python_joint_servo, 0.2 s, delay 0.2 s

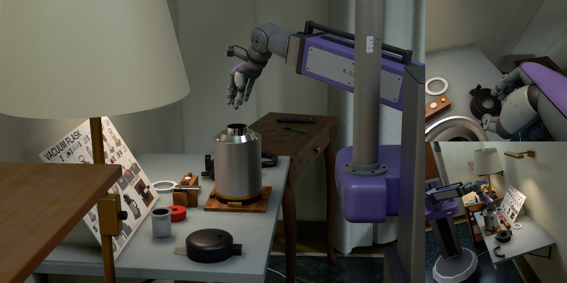R joints -50 101 23 -9 -63 36, 451 477 269, -8 22 -97, 94 34 0, 34, tips 15 23 122, 21 72 123, 4 72 123, -12 72 119, -28 74 108. Torso joints 706. Base. Camera -1372 343 694, 95 10 -28, 10 -99 -4
arm.servo_j([-0.871, 1.761, 0.023, -0.149, -1.092, 0.624])
arm.gripper.move(0.034)
arm.move_thumb(0.015, 0.023, 0.122)
arm.move_index(0.021, 0.072, 0.123)
arm.move_middle(0.004, 0.072, 0.123)
arm.move_ring(-0.012, 0.072, 0.119)
arm.move_little(-0.028, 0.074, 0.108)
torso.move(0.706)
base.move(0.000, 0.000, 0.000)

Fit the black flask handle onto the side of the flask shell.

arm.move_index(0.021, 0.071, 0.123)
base.move(-0.032, 0.035, -0.070)
